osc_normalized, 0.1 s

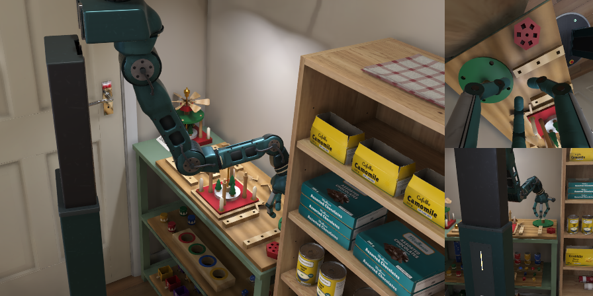R 515 -59 114, -8 2 -100, -74 67 7, 36, tips 0 -26 153, 23 13 152, -23 13 153. Base. Camera -140 -1405 1193, 27 82 -50, 96 -29 4

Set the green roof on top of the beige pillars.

[0.146, 0.023, -0.054, 0.001, -0.026, 0.207, 0.52, 0.000, 0.000, 0.000, 0.000, 0.000, 0.000, 0.000, 0.000, 0.000, 0.000, 0.000, 0.000]
